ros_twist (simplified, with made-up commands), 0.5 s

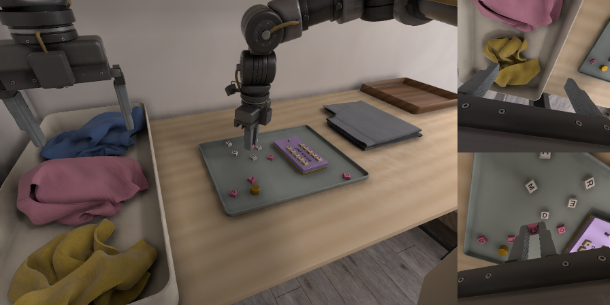R 511 -394 74, 0 0 -100, 19 -98 0, 17. L 550 -36 252, 0 0 -100, -36 -93 0, 110. Camera 192 21 423, 56 -58 -59, -71 -70 1

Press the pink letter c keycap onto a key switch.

right_twist: {linear: {x: -0.190, y: -0.125, z: -0.006}, angular: {x: 0.01, y: -0.01, z: -0.83}}
right_gripper: {position: 0.000}
left_twist: {linear: {x: 0.000, y: 0.000, z: 0.000}, angular: {x: 0.00, y: 0.00, z: 0.00}}
left_gripper: {position: 0.110}
